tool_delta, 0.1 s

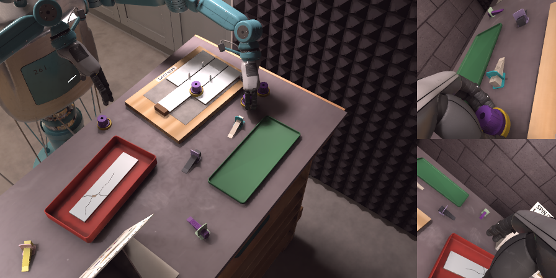R -332 881 871, 0 100 0, 69 0 -72, 96, tips 15 -12 123, 21 106 124, 4 106 125. L 91 1107 1021, 0 100 -1, -15 1 99, 39, tips 15 -17 124, 24 -71 126, 7 -71 125. Base. Camera 1130, -3 79 62, 100 3 0

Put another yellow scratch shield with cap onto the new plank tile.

R500499500 L500500474500499488485t501486498i499507499m500506498 B500500500
